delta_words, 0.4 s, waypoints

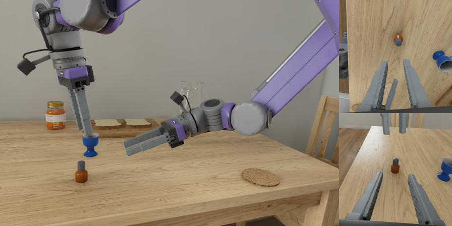R -84 219 572, -90 36 -26, -26 3 96, 48. L -185 163 535, 16 98 13, -65 0 76, 29. Camera 303, 2 21 98, 100 -7 0

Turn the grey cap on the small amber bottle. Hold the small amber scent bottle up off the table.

R left 48 down 34 near 16 tipaway 1 cw 2 L left 8 down 40 away 6 tipnear 3 cw 32 tipleft 10
